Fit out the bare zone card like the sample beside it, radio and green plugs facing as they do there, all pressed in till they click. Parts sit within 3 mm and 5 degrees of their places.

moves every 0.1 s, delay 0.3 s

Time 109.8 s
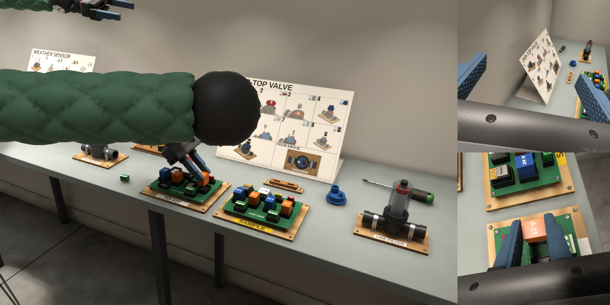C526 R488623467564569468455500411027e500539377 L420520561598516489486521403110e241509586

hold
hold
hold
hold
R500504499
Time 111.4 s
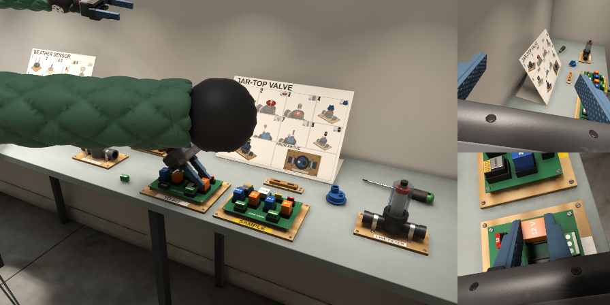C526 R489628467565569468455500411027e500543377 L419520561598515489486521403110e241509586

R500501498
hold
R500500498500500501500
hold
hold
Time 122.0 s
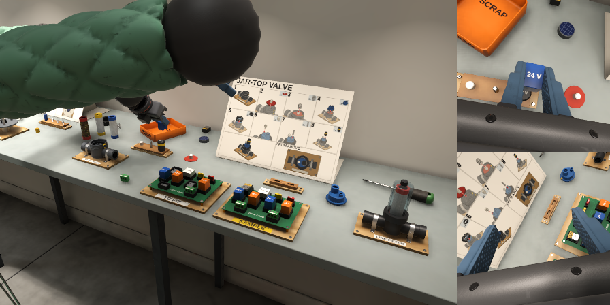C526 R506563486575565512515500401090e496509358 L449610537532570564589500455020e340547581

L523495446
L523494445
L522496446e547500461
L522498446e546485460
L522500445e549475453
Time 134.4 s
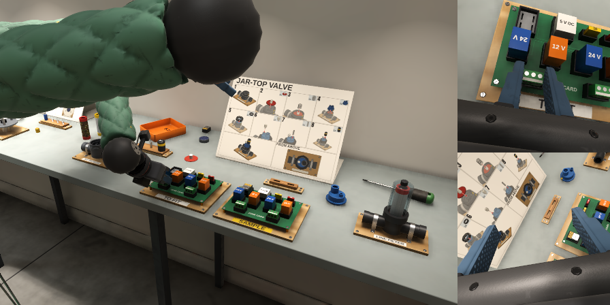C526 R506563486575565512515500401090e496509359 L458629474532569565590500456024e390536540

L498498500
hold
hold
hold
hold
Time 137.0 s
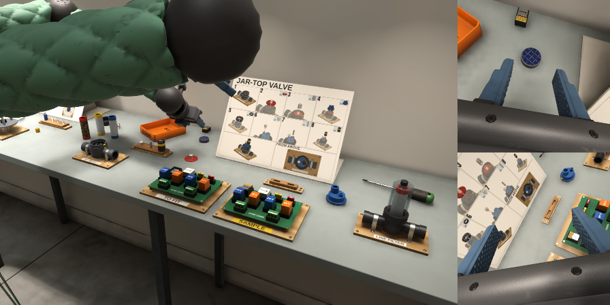C526 R506563486575565512515500401090e496509358 L476618560531566568591500459049e356523572

L509501548
L507500538501499499500
L504499526
L501499513
hold
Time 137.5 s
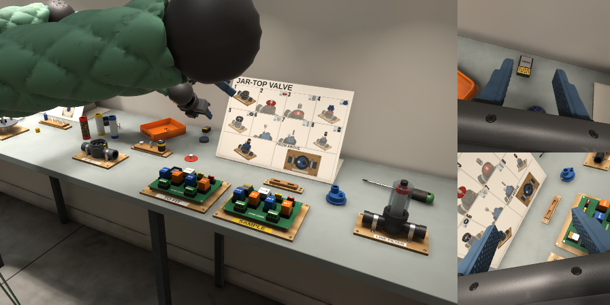C526 R506563486575565512515500401090e496509358 L481619586531565569591500459049e352526574

hold
hold
L500520505497502502500e508517496
L502540509494504503500e512529495
L500543508
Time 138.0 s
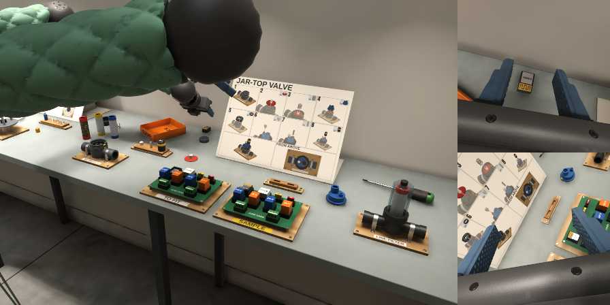C526 R506563486575565512515500401090e496509358 L481619589531564570591500460049e352527575

L499529503498502501500
L498513499
L498502498500500500500
L499497499
hold
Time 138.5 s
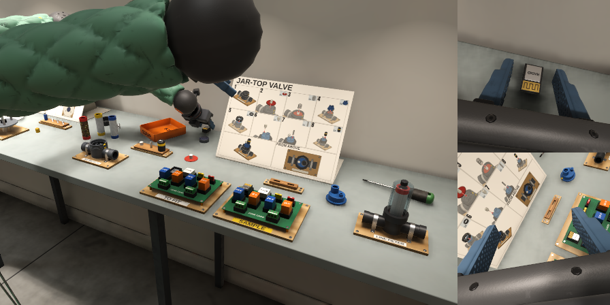C526 R506563486575565512515500401090e496508358 L482636592532569565590500456049e354536574

L499499500500500500460
L499498501500500500460
L498498500500500500460
L498498500500500500472
hold
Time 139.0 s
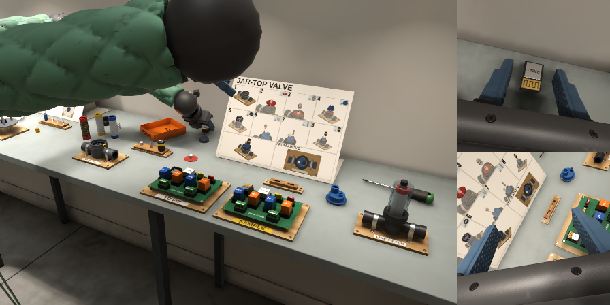C526 R506563486575565512515500401090e496508358 L482635592531569565590501456028e354536574

hold
L499496500
L499486499500501499500
L499475497500503499500
L498474491500509500500
L498481485500515500500
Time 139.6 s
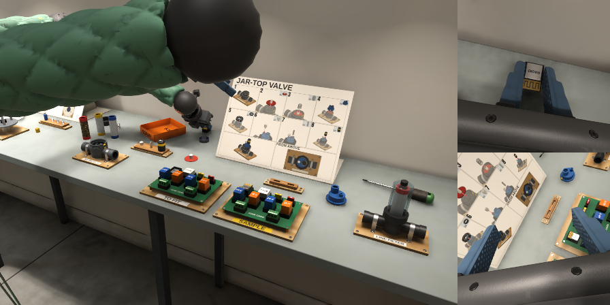C526 R506563486575565512515500401090e496508358 L482634592531569565590501456022e353535574

L498488482500519500500e489494506
L498491480500520500500e490493505
L498493479500520500500
L498493477500521500500
L497495478499520500500
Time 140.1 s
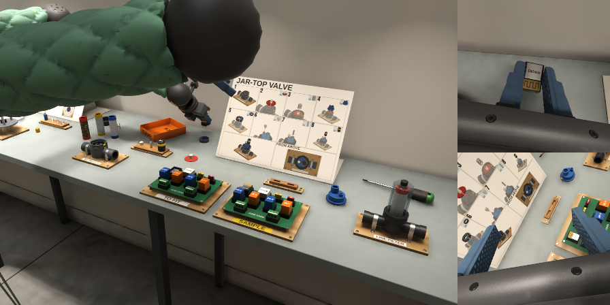C526 R506563486575565512515500401090e496509358 L482625586545569557578500437022e346527578

L497495477499520500500
L497496477500520500500
L497496476500521500500
L496497476499520500500
L496496477499520500500
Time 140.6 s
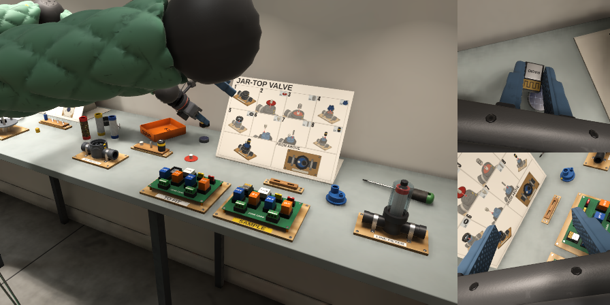C526 R506563486575565512515500401090e496509358 L482623574562569537551500414022e338523582

L496496476500520500500
L495497477500520500500
L495498476500520500500
L495497476499520500500
L494498475499520500500
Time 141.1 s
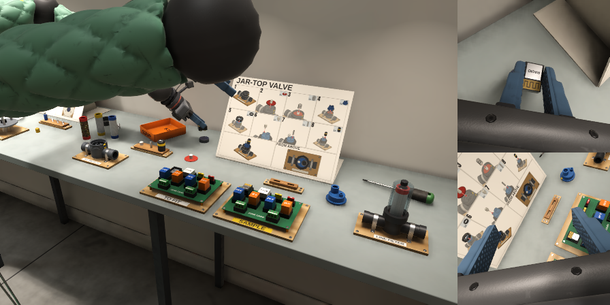C526 R506563486575565512515500401090e496509358 L481622562571569513518501402022e335517582

L494498476500520500500
L494498475500520500500
L494498476500520500500
L493498476500520500500e538468465
L492498476500520500500e529483475
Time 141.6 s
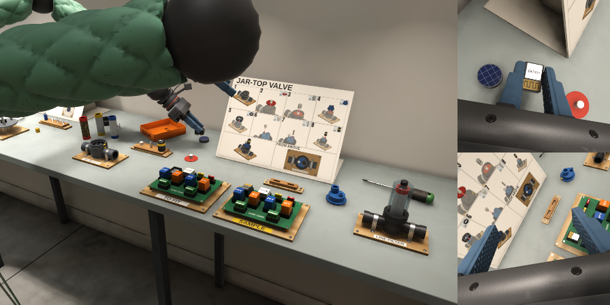C526 R506563486575565512515500401090e496509358 L479621550571569488482500402022e342502575

L492499476500521501500e523496483
L492500477500520501500e518503489
L492499477500520500500e518506490
L492498477500520500500e516508492
L492498477500520500500e514513496
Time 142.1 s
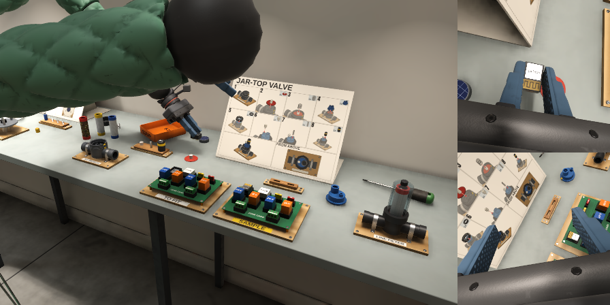C526 R506563486575565512515500401090e496509358 L476621538562569463449500414022e352492566

L493497476500520500500e511518500
L492498477499520500500e509523503
L492498478499520500500e507526505
L492498479500520500500e507529506
L491498478500520500500e508530505
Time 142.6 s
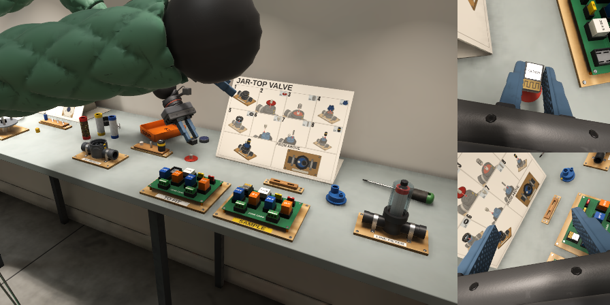C526 R506563486575565512515500401090e496509358 L473621526546569444423500437022e355496565

L491498478500520500500e508532505
L492497478499520500500e508535505
L491498478499520500500e509537504
L491499480500520500500e510537502
L491498480500520500500e513535499
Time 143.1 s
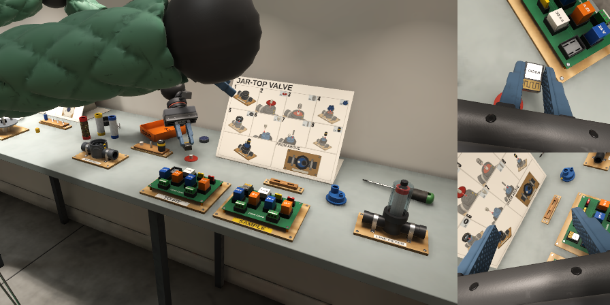C526 R506563486575565512515500401090e496508358 L469620515523570432405500468022e356507568

L492498480500520500500
L491499479500520500500
L491499479500520500500
L491499480500520500500
L491500481500520500500e526514481
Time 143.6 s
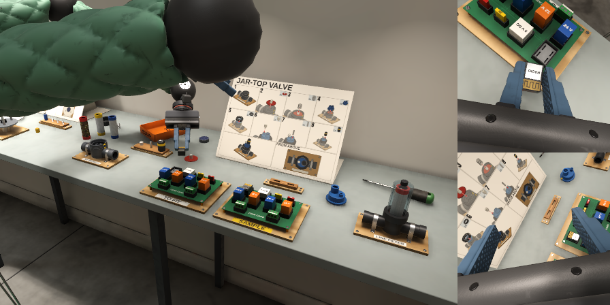C526 R506563486575565512515500401090e496508358 L466620505498569428400500503022e360517567

L492501482500519500500e527512479
L493502484499517500500e525513480
L494506489499512500500
L496509494500507500500
L497506498
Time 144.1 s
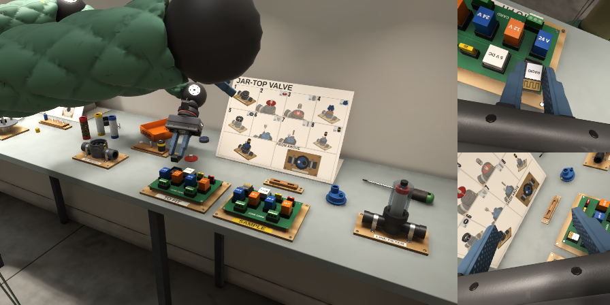C526 R506563486575565512515500401090e496508358 L462621495473569433407499536022e370519560

hold
hold
hold
L499502499500500499500
L499506498
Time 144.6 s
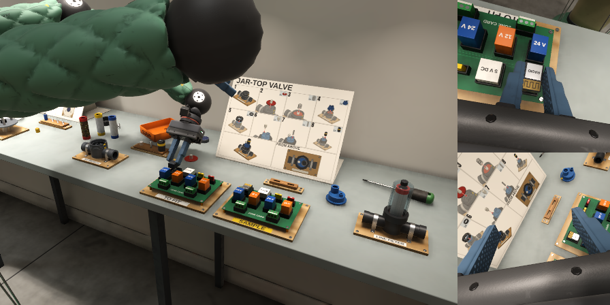C526 R506563486575565512515500401090e496508359 L461624492467569435411500545022e373522558

L498508498
L498508499
L498509499
L498511499501500499500
L497513497e509513493
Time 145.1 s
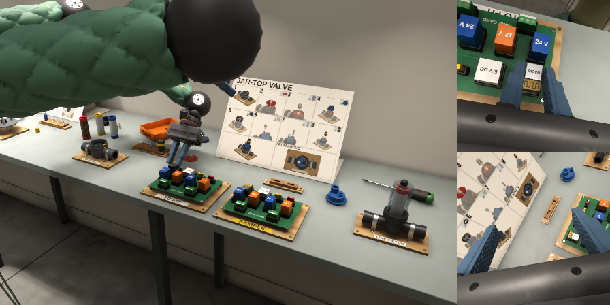C526 R506563486575565512515500401090e496508358 L461627492468569435411500545022e373524558

L497513496
L497514496
L497512496
L498506498
L498501499500500500500
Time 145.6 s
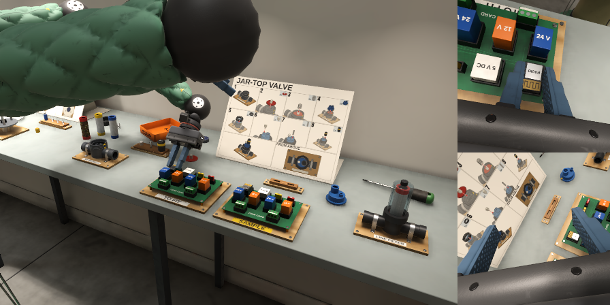C526 R505563486575564512515500401090e496509359 L461629492468569435411501545022e374525557

L498499499
hold
hold
hold
L499499499500500500510
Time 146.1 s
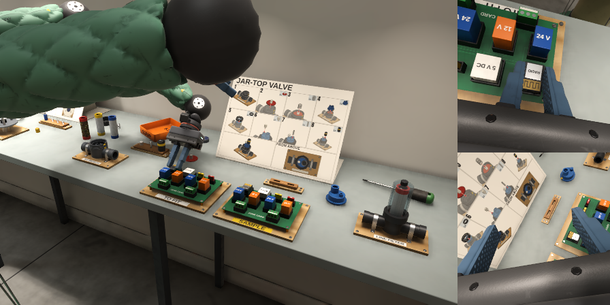C526 R506564486575565512515500401090e496509358 L461629492468569435411500545022e373525558

L499499499500500500508
hold
hold
hold
hold
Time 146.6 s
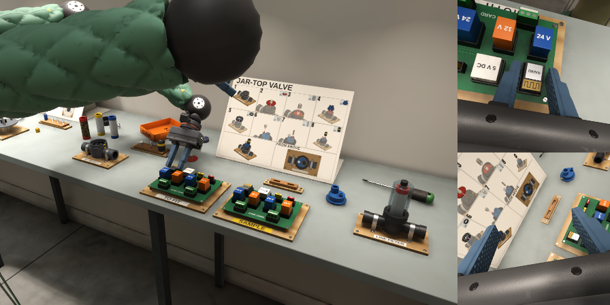C526 R506563486575565512515500401090e496509358 L461629492468569435411500545030e374525558

hold
L498487500
L498474500500500500540e502491497
L499460500500500499540e499481498
L498454499500500500540e498480498
L498452500500500500540e497482499
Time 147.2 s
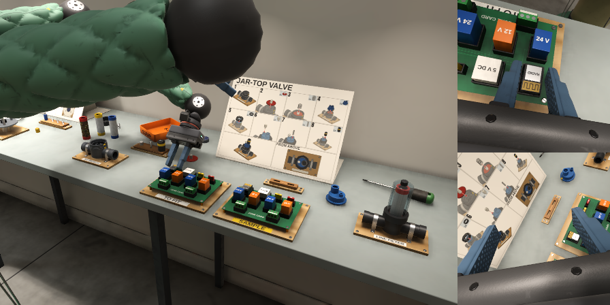C526 R506563486575565512515500401090e496508358 L461625492468569435411500545030e373522558

L498457500500500500540e498484498
L499465501
L499475500
L499486500
hold
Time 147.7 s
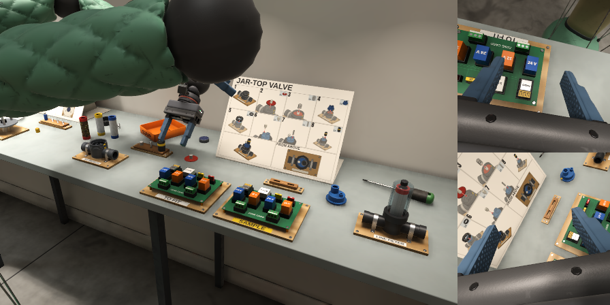C526 R506563486575565512515500401090e496508359 L461604492468570435411501545070e368508559

hold
L498499500
hold
hold
hold
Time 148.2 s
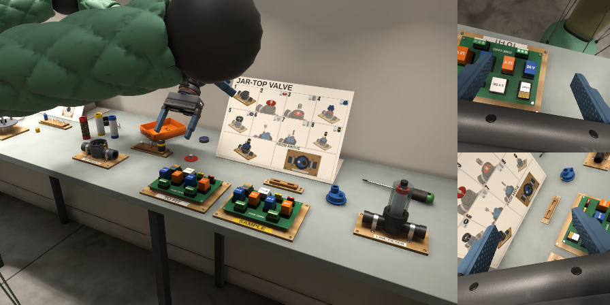C526 R506563486575565512515500401090e496508358 L461601492468569435411500545100e368507559

hold
hold
hold
hold
hold
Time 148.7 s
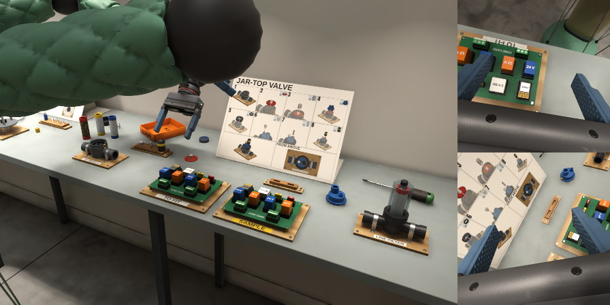C526 R506563486575565512515500401090e496508358 L461601492468569435411500545100e368507559

hold
hold
hold
hold
hold
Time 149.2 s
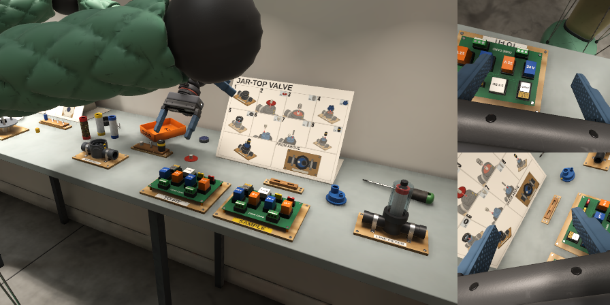C526 R506563486575565512515500401090e496508358 L461601492468569435411500545100e368507559

done
